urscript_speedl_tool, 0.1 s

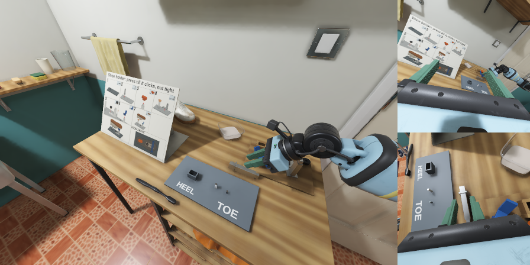R 179 392 318, -59 75 30, 45 0 89, 29. L -360 173 157, 58 7 81, 79 -26 -55, 110. Base. Camera 466, 0 64 77, 100 0 0

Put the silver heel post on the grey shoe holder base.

speedl(in_tool([-0.037, -0.008, 0.086, 0.00, 0.00, 0.00]), a=5) # right
rq_move(188) # right
speedl(in_tool([0.000, 0.000, 0.000, 0.00, 0.00, 0.00]), a=5) # left
rq_move(0) # left
set_base([0.000, 0.000, 0.00])
